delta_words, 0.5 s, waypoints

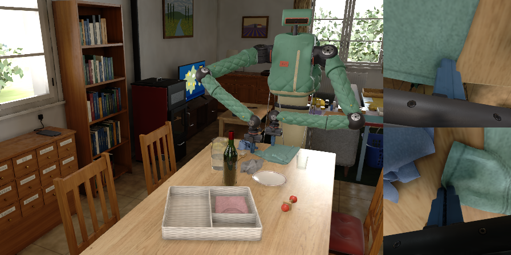R 411 796 2017, 0 100 -1, 86 -1 -51, 2. L 583 796 2157, 0 100 0, -86 0 52, 0. Base. Camera 811, 0 30 95, 100 0 0

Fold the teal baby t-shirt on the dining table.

R right 0 close 2 L left 1 up 15 tipnear 1 tipright 1 open 11
